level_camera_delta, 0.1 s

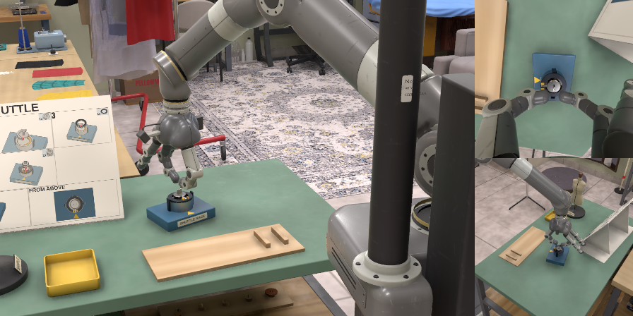R -146 588 1437, -2 100 4, -59 -5 80, 15, tips 0 -20 158, 30 125 157, 0 19 160, -30 124 157. Camera 678, -1 35 94, 100 2 0

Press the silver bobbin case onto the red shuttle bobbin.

R500466500500500500524t500487501i500500500m500512500r500500500
